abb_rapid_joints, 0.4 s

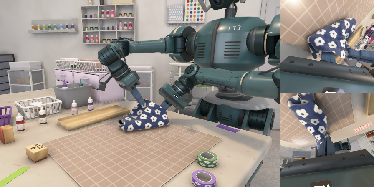R joints 87 40 -94 88 -60 94 -112, 407 -151 93, -51 23 -83, -35 -94 -5, 3. L joints 67 15 -94 119 -149 69 152, 367 -105 39, 43 -49 -76, 52 -55 66, 0. Torso joints 275. Base. Camera 889 360 271, -67 -71 -21, -73 68 -1
T_ROB_R: MoveAbsJ [86.8,39.5,-94.2,88.2,-60.0,93.8,-112.1], vmax, fine, tool0;
T_ROB_R: g_MoveTo 2.5;
T_ROB_L: MoveAbsJ [67.2,15.5,-94.3,118.6,-149.3,69.4,152.4], vmax, fine, tool0;
T_ROB_L: g_MoveTo 0.0;
Set_torso [274.8];
Set_base [0.0,0.0,0.0];

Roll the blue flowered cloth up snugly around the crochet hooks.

T_ROB_R: MoveAbsJ [84.3,47.8,-95.4,98.1,-64.9,84.3,-114.8], vmax, fine, tool0;
T_ROB_R: g_MoveTo 2.7;
T_ROB_L: MoveAbsJ [67.3,15.5,-94.2,118.6,-149.2,69.4,152.3], vmax, fine, tool0;
Set_base [0.1,0.1,0.0];
